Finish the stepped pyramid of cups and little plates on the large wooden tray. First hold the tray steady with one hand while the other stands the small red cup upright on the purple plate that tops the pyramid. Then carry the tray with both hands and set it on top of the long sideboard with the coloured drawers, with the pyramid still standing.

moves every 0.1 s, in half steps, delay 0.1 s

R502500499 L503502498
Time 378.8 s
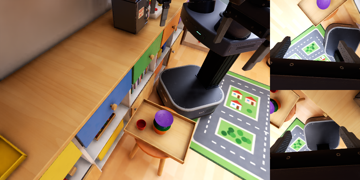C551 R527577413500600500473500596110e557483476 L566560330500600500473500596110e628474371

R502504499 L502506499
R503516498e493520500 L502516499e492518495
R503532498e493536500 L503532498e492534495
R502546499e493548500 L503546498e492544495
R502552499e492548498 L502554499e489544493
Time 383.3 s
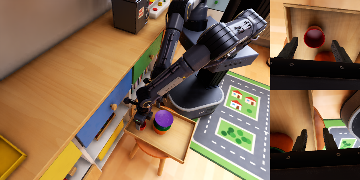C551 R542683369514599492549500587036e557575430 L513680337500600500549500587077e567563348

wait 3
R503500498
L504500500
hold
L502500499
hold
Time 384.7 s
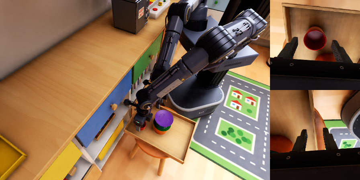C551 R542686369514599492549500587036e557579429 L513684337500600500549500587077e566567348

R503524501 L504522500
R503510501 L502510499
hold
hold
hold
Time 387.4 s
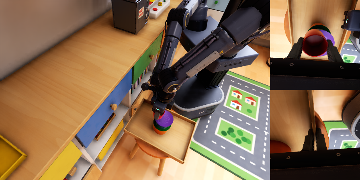C551 R542692368514599492549500587006e557584429 L534653336499600500549501587050e585535347

L540526497
L520524498
hold
L502504499
hold
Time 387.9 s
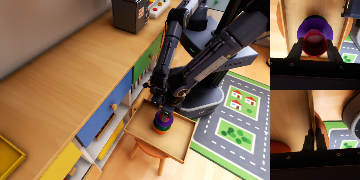C551 R542692368514599492549500587006e557584429 L541658335499600500549500587050e588535345

hold
L502506499
L502510499502500499500
L502514499503500498500
L501514502503500498500
L503512501502500496500
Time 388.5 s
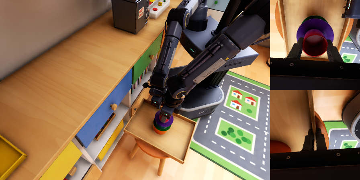C551 R542692368514599492549500587006e557584429 L541660335500600502549498587050e587537344

L503510501502500496500
L502508499503500498500
L502506499503500498500
hold
hold
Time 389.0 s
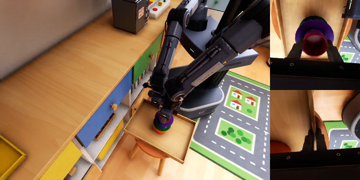C551 R542692368514599492549500587006e557584429 L541661335503600504549495587050e586539343

L502500499
hold
hold
hold
L500502500500500500519
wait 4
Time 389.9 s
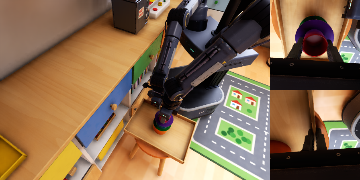C551 R542692368514599492549500587006e557584429 L541661335503600504549495587052e586540343

L502500499
hold
L503488501
L503474501
L501450495502500503500
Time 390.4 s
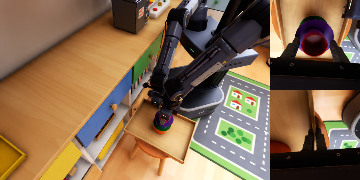C551 R542692368514599492549500587006e557584429 L541661335503600504549495587069e586539343

L499432487505500509500
L497436455505498513500
L494460424506498515500
L492492405508500518500
L490520401508500521500
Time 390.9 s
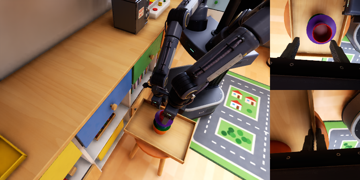C551 R542692368514599492549500587006e557584429 L540647330496600507549496587069e597533341

L492550412508500521500
L492574428509498523500
L493592453508498521500
L494602471507500519500
L495606487506500518500
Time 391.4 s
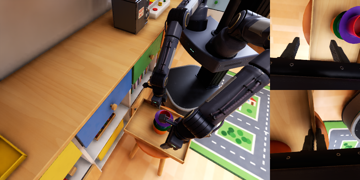C551 R542692369514599492549500587006e557584429 L537660306477596515549498587069e603553328

L500610496506498518500
L498598501504498511500
L501582502
L499560503499500503500
L503540501
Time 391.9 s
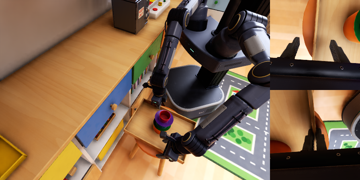C551 R542692368514599492549500587006e557584429 L536686305466592520549499587069e605578323

L502518499
hold
hold
L500502500500500500460
L500502500500500500460
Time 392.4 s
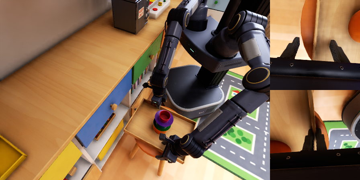C551 R542692368514599492549500587006e557584429 L536691305465592519549500587069e605582323

L503500501500500500460
L503500501
hold
L500502500500500500460
L502500499500500500460
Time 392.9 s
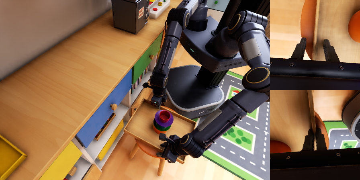C551 R542692368514599492549500587006e557584429 L536691305466592519549500587032e605582323

hold
hold
hold
hold
hold
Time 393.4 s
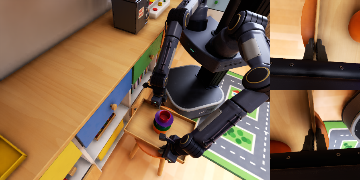C551 R542692368514599492549500587006e557584429 L536691304466592519549500587006e605582323

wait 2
R503492501 L500492500
R503478501 L500478500
R502454499 L500454500
R502432499 L502434499
R502410499 L502412499
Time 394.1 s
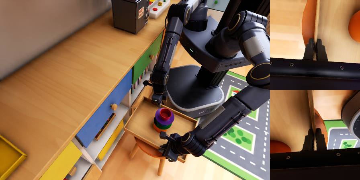C551 R542685369514599492549500587006e557579429 L536684305466592519549500587006e605578323

R502398499 L502398499
R500392500 L500392500
R502390499 L500390500
R503392501 L503394501
R502388499 L502392499
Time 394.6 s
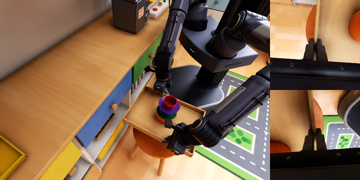C551 R542658369514599492549500587006e557557432 L536657305466592519549500587006e609557325

R502392499 L502394499
R502390499 L502392499
R503394501 L502394499
R500394500 L500394500
R490398503 L490398503
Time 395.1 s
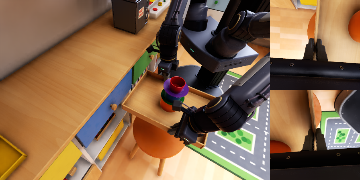C551 R542628369514599492549500587006e561539439 L536628305466592519549500587006e614538332

R480404510 L480406510e493470520
R461426521 L459428522
R439446531 L439448531
R421472543 L420472541
R412490548 L412490548
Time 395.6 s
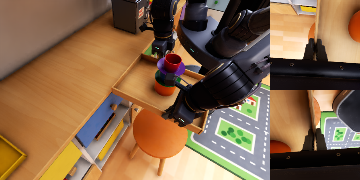C551 R531608374514599492549500587006e559531445 L525608310466592519549500587006e612530338

R409498554 L408498552
R409498559 L408500557
R415500560 L415500560
R417500563 L417500563
R420500566500502500500 L419500567501502502500
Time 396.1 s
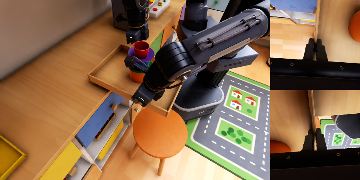C551 R507608389514599492549500587006e548534453 L501607326466592519549500587006e595534341

R420498573 L419500571
R424500575 L423500574
R427500576 L427498576
R429500580 L430498579
R432498585 L432498585
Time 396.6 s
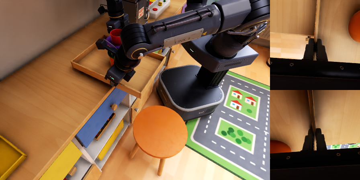C551 R487608407514599492549500587006e539537463 L481607343467592519549500587006e578539350

R439498585 L436500584
R442500586 L439500585
R449500582 L448500580
R454502576 L453502574
R466506560 L466506560
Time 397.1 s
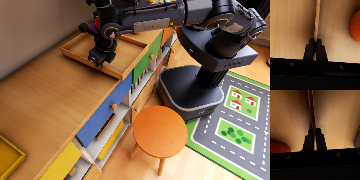C551 R468608432514599492549500587006e531541473 L462607368467592519549500587006e563545363

R475512545 L475512545
R487514529 L486512527
R497512514 L495512512
L502506503
R505502501
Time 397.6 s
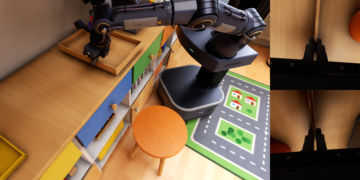C551 R463611440514599492549500587006e527545477 L456610376466592519550500587006e556549371

hold
hold
R507504500 L506504499
R507508500 L506508499
R505508501 L506510499
R505508501 L504508500
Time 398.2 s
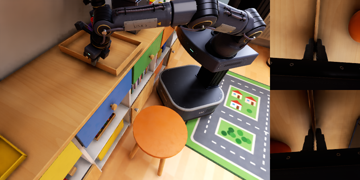C551 R463612440514599492549500587006e527545477 L457612377466592520550500587006e556550371

R505506501 L504506500
R505506501 L506504499
L506504499
R504504500
hold
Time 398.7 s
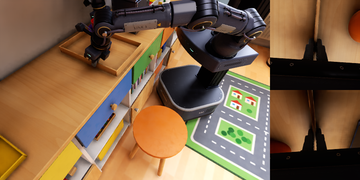C551 R463614440514599492549500587006e527546478 L457613377466592519550500587006e556550371

hold
R504498500 L504504500
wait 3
R506500499500500500535 L504504500500500500528
hold
hold
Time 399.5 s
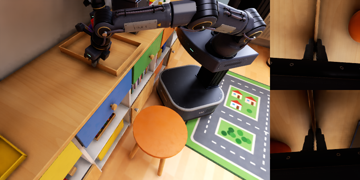C551 R463614440514599492549500587006e527546477 L457613377466592519549500587006e556550371

hold
hold
R505500501
hold
hold
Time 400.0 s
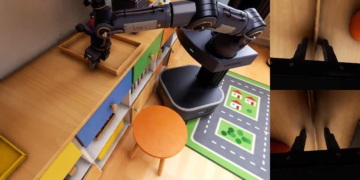C551 R463614440514599492549500587041e527546477 L457614376466592519549500587034e556551371

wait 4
R507500500 L507500500
L509500499
hold
hold
hold
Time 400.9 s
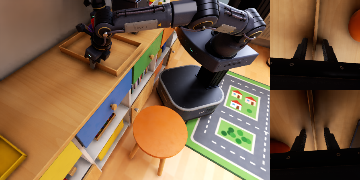C551 R463614440514599492549500587041e527545478 L457613377466592519549500587034e556550370

R512498497503498510500 L506494499
R524494493508494521500 L510482497
R543488482510490529500 L516462493
R560486471510490533500 L522448487
R578486463510490533500 L524434474
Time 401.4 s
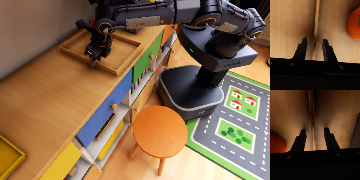C551 R469612438499600498545502589041e534533478 L459608375466592519549500587034e558547370

R590484456509490527500 L525424464
R596482450506494518500 L524420458
R596478446502498508500 L524422458
R587462443 L521432462
R573442443 L519448470
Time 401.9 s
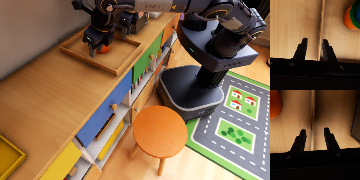C551 R492607425481598503539505592041e554515472 L464588365466592519549500587034e562541368

R558424440 L516466479
R544416441 L513480487
R536418446 L509492495
R528426453 L506498499
R520446467
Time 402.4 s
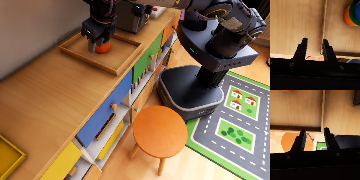C551 R505587411481598503539505592041e564510469 L465580361466592519549500587034e562541369

R515464477
R507484489
hold
hold
hold
hold
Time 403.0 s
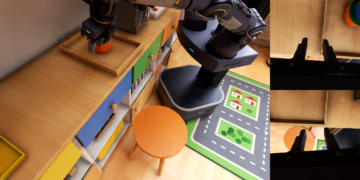C551 R507580407482598503539505592041e566511467 L466580361466592519549500587034e562541369

hold
R502500499
hold
R502502499
hold
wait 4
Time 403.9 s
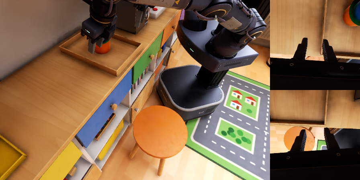C551 R506580407482598503539505592041e565511467 L465580361466592519549500587034e562541369

hold
hold
hold
hold
hold
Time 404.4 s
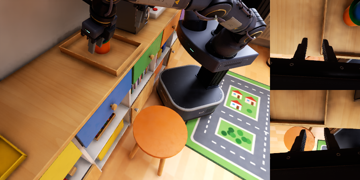C551 R506580407482598503539505592041e565511467 L465580361466592519549500587034e562541369

done
